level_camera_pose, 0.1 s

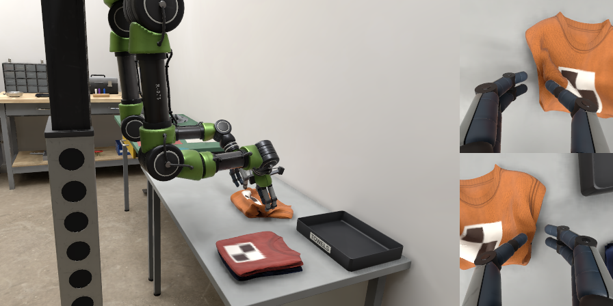R 158 507 1167, 26 96 15, 35 5 -94, 28, tips 0 -23 145, 12 21 147, -12 21 147. L 75 507 1361, 28 96 9, 46 -5 -89, 28, tips 0 23 146, 12 -22 147, -12 -22 147. Base. Camera 1372, 1 27 96, 100 -5 0
R540627542526596515535505406028t500500500i500500500m500500500 L519627590528596509546495411028t500500500i500500500m500500500 B500500500

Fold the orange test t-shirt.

R549628544515599508532503405028 L527628596515599505549497413028
